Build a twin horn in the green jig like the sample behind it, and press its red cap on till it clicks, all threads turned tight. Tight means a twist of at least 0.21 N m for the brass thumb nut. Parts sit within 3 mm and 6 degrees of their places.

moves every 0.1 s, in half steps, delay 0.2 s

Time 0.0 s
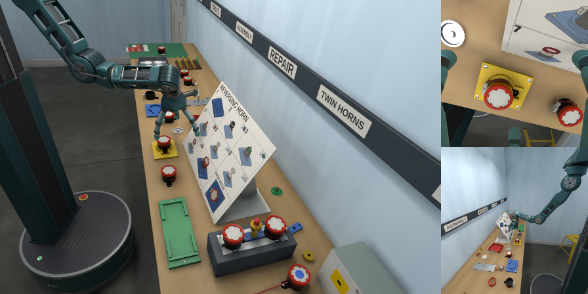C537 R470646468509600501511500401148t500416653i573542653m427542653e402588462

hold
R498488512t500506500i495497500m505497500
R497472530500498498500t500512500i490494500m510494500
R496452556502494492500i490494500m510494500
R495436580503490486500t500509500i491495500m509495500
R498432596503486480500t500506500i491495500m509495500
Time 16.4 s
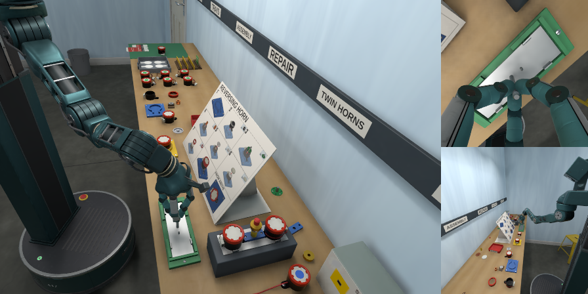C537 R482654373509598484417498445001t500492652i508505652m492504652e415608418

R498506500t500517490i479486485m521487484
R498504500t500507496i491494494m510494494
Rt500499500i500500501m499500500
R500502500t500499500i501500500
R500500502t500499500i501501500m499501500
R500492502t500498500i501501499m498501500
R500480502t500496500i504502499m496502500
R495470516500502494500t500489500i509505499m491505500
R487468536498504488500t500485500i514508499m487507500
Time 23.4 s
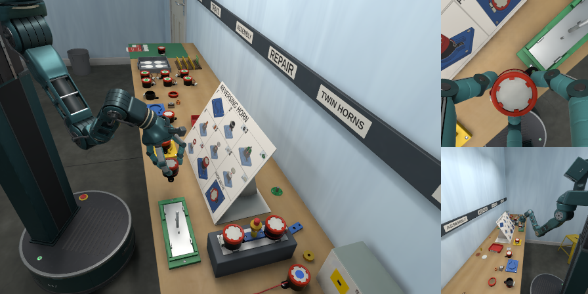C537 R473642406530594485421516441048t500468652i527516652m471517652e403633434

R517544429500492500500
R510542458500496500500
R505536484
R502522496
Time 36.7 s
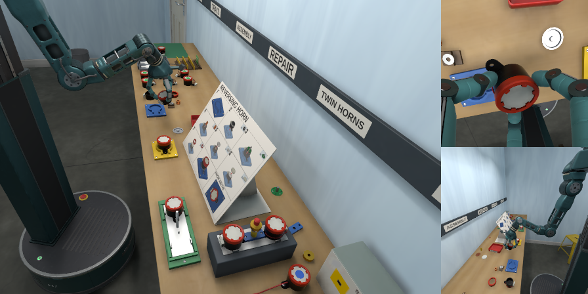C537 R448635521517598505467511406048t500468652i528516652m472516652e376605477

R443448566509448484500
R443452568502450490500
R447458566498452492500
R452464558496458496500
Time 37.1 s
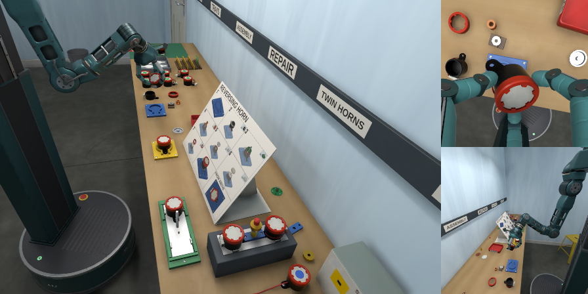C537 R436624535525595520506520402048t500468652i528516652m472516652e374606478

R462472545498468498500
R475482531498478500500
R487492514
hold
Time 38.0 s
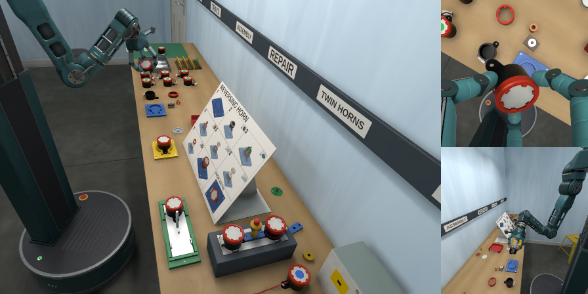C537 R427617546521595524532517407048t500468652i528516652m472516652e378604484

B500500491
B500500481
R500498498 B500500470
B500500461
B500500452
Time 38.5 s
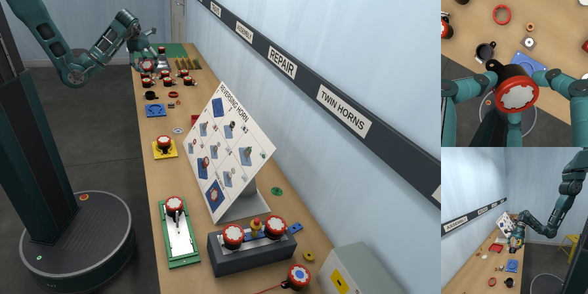C537 R429617544522595524529517406048t500468652i528516652m472516652e378604483

R502500498 B500500445
B500500438
B500500432
B500500427
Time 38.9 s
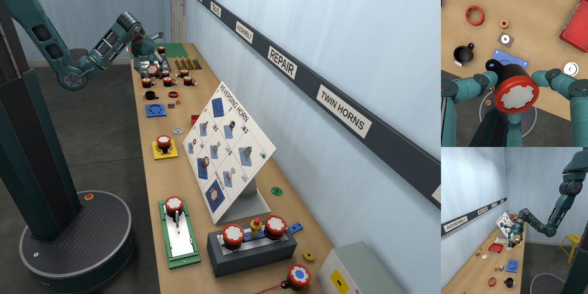C537 R440617528526595520514517402048t500468652i528516652m472516652e379604475

B500500424
B500500421
B500500419
R499500498 B500500420
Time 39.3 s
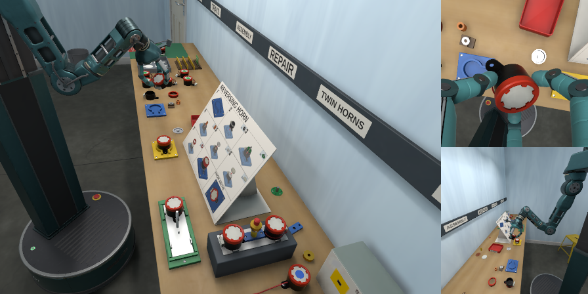C537 R449617507529595514495517402048t500468652i528516652m472516652e379604468

B500500421
B500500424
B500500428
B500500433
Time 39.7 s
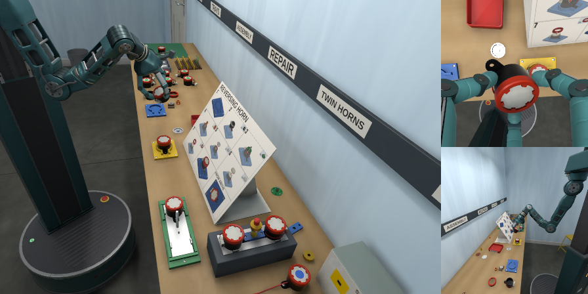C537 R454617476532595506468517407048t500468652i528516652m472516652e376604456

B500500439
B500500446
R500498503 B500500454
B500500463
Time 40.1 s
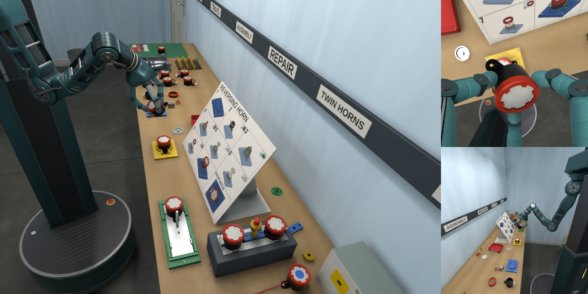C537 R453617455532595500452517414048t500468652i528516652m472516652e373604451

B500500473
B500500482
R500500503
Ri482488493 B503500498
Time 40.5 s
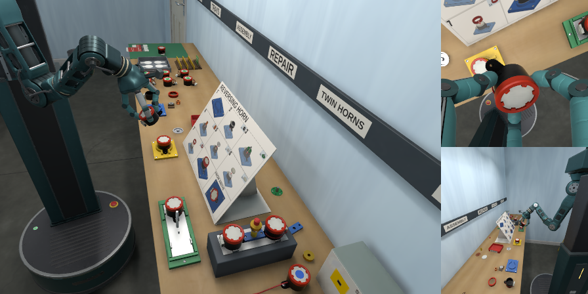C537 R450617442532595496442517420048t500468652i528516652m472516652e370604447

B509500501
R501500498 B516500501
B523500500
B530500500
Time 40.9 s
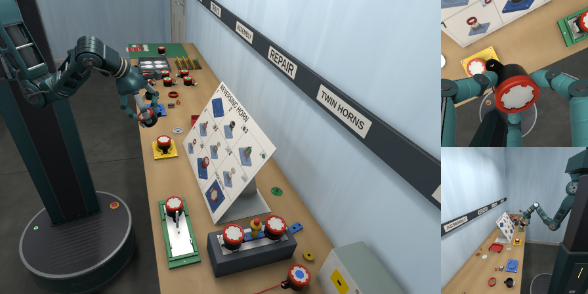C537 R450617440532595496441517421048t500468652i528516652m472516652e371604445

B537500500
B544500500
B549500500
B554500500
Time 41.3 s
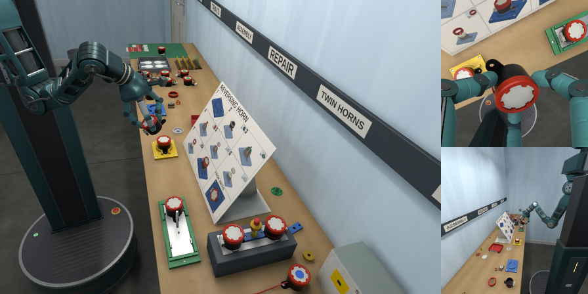C537 R457617427532595496441517421048t500468652i529516652m472516652e379604430

B558500500
B563500499
Ri482488492 B566500499
Ri482488492 B569500500
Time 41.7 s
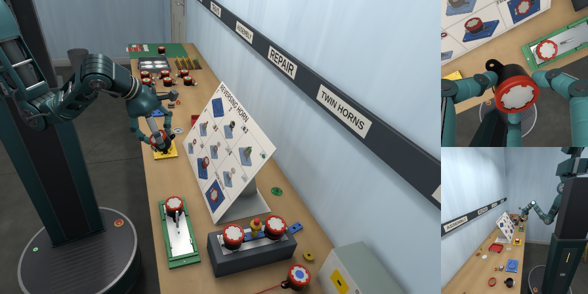C537 R468617405532595496441517421048t500468652i529516652m472516652e390604407

Ri482488492 B570500500
Ri482488493 B571500500
Ri482488493 B572500500
Ri482488493 B572500500
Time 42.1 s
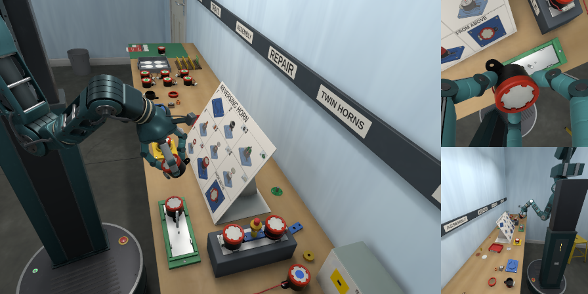C537 R481617377532595496441517421048t500468652i528516652m472516652e403604380

Ri482488493 B570500500
Ri482488493 B568500499
Ri482488492 B566500499
Ri482488492 B562500500
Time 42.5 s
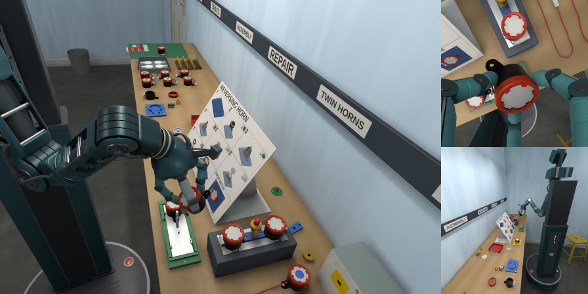C537 R494617353532595496441517421048t500468652i529516652m472516652e414604359

Ri482488493 B558500500
Ri482488493 B554500500
Ri482488493 B549500500
Ri482488493 B543500500
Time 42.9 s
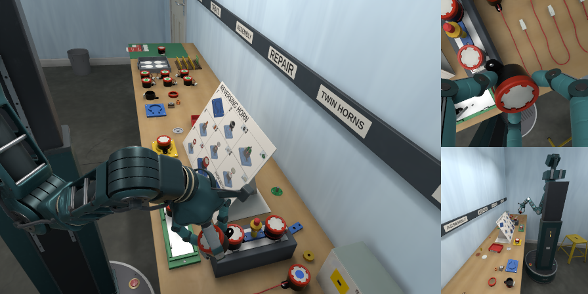C537 R507617325532595496441517421048t500468652i529516652m472516652e429604329

Ri482488493 B537500500
Ri482488493 B530500500
Ri482488493 B523500500
Ri482488493 B516500500
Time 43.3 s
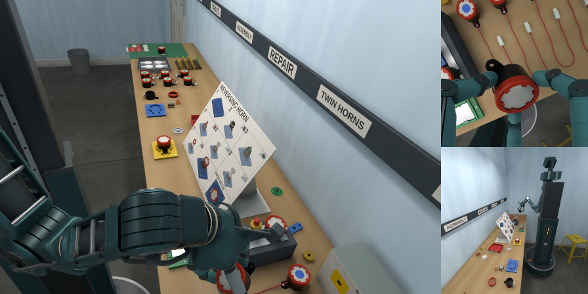C537 R515617309532595496441517421048t500468652i529516652m472516652e436604314

Ri482488493 B509500500
Ri482488493 B503500502
Ri482488493 B500500511
Ri482488493 B499500524
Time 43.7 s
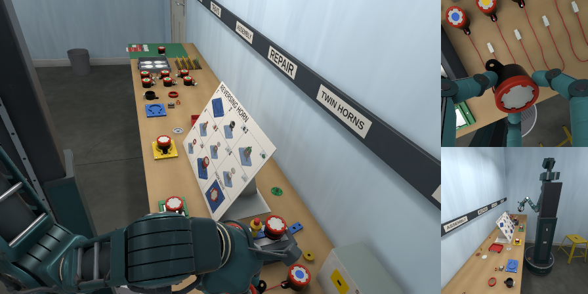C537 R518617304532595496441517421048t500468652i529516652m472516652e438604310

Ri482488493 B499500538
R502500501i482488493 B500500550
Ri482488493 B500500560
R501500501500498500500i482488493 B500500567
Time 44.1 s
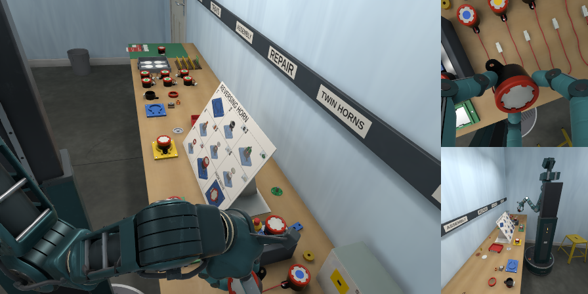C537 R520617314532595499448517416048t500468652i529516652m472516652e441604314

Ri482488493 B500500571
Ri482488493 B500500574
Ri482488493 B500500575
Ri482488493 B500500572
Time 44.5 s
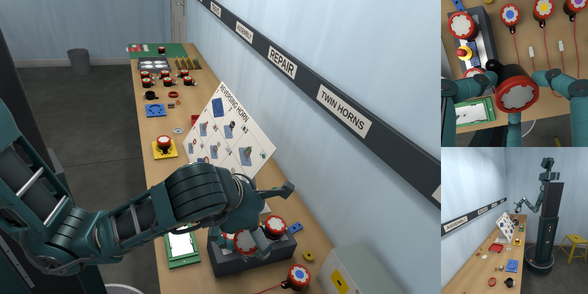C537 R522617337532595506467517407048t500468652i529516652m472516652e445604321

Ri482488493 B500500567
Ri482488493 B500500560
Ri482488493 B500500551
Ri482488493 B500500540
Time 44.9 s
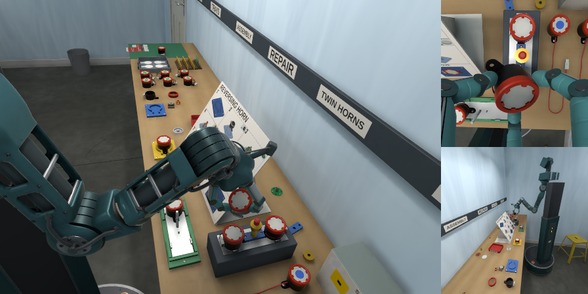C537 R519617362530595512487517402048t500468652i529516652m472516652e447604329

R499500498i482488493 B500500527
Ri482488493 B500500514
R501500496i482488493
Ri482488493
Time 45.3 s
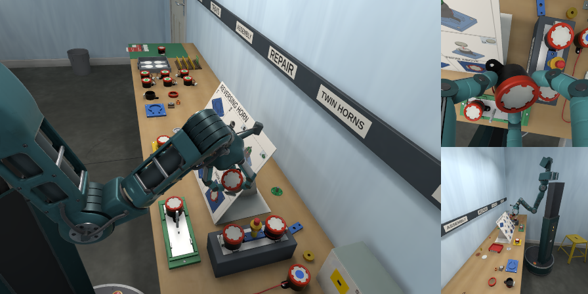C537 R516617374528595515498517401048t500468652i529516652m472516652e447604333

Ri482487493
Ri482487493
R500498500500502500500i482487493
Ri482487493
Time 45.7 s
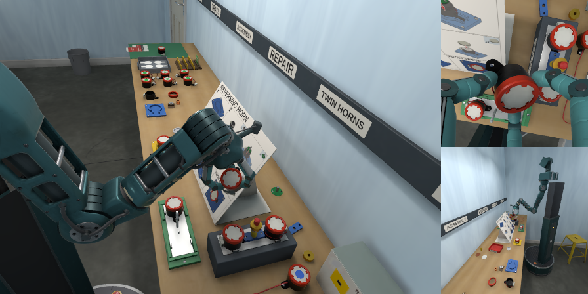C537 R516617374528595516498517401048t500468652i529516652m472516652e447604333

Ri482487492
Ri482487492
Ri482487492
Ri482487492
R487506494498496501500i482487492
R469516483496488499500i482487492
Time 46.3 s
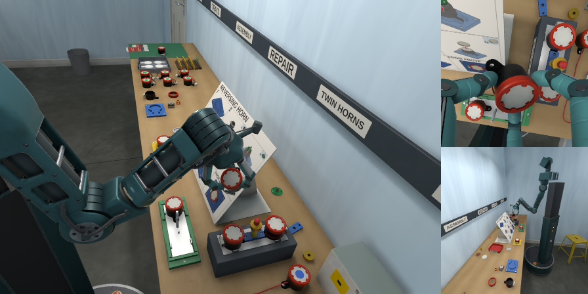C537 R516617374528595515497517401048t500468652i529516652m472516652e447604333

R446532471491480497500i482487492
R426548461486474496500i482487492
R419560459478468497500i482487492
R423570464468468500500i482487492
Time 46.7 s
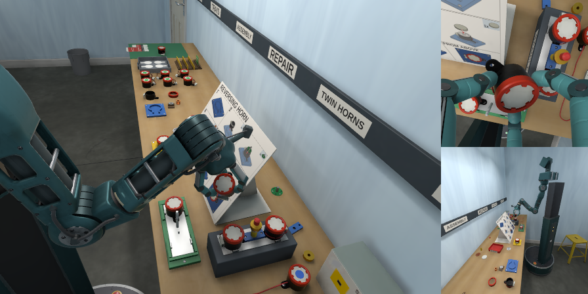C537 R507622369528595513508512401048t500468652i528516652m472516652e437606329

R435578475460468505500i482487492
R451584485453468509500i483487492
R468580494452472514500i483487492
R483570499459478516500i483487493
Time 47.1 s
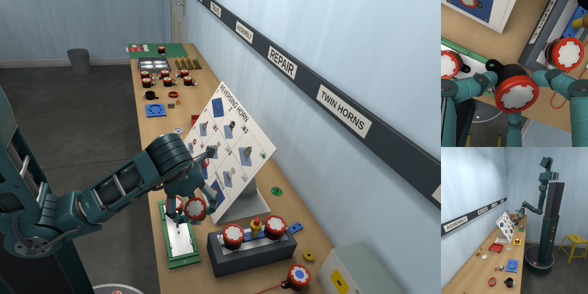C537 R493636362527596499529491405048t500468652i528516652m472516652e426607327

R492554502470484512500i483487493
R496538501484492508500i483487493
R497528503493498504500i480489492
R498524507
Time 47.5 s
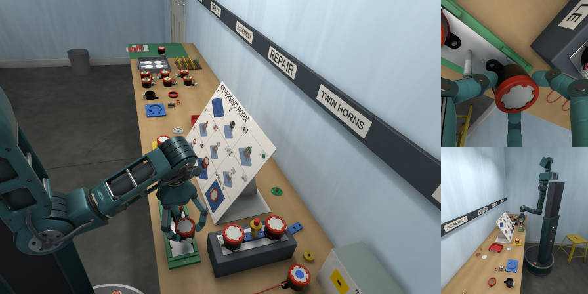C537 R488651360520594473548467419048t500469651i529517652m472516652e430607330

hold
hold
hold
R501498497
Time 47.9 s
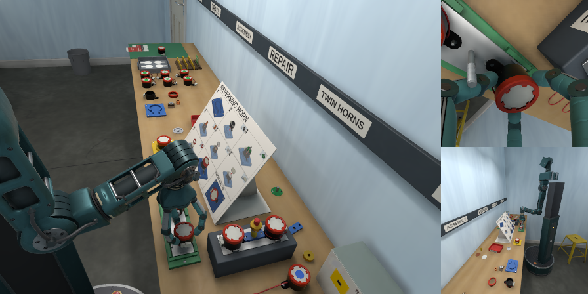C537 R487655361518594471549466420048t500468652i529517652m472516652e430607330

R499500498502500499500
R497500499503498501500
R497502497503496501500
R494502496503496501500
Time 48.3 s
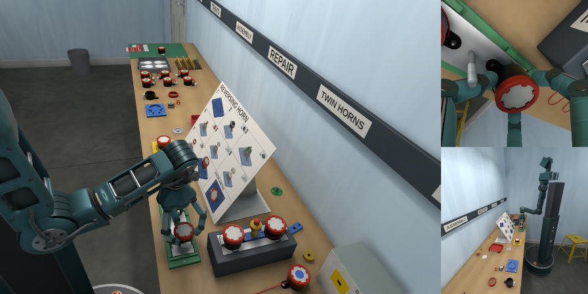C537 R487655360519594472549466420048t500468652i529517652m472516652e430607329

R492502496503496501500
R492502494503496501500
R496504495
R499508498
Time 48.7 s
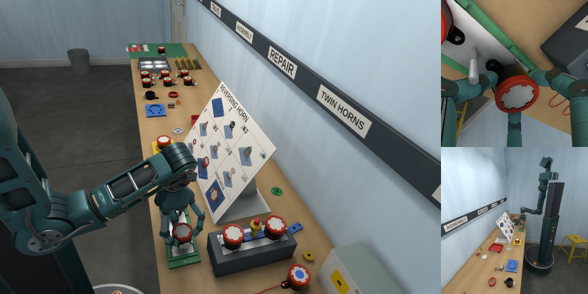C537 R486655360519595474553468421048t500468652i529517652m472516652e428607328

R500512500
R498512501
R498510501
R500508500
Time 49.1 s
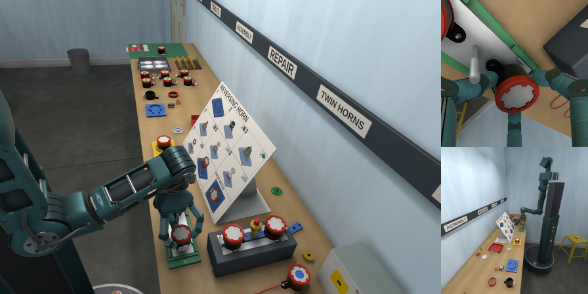C537 R486657359519595475553468421048t500468652i529517652m472516652e427607328

R500506500
R499508498500500500500
R499508498i482488492m517489493
R500506500i482488492m517489493
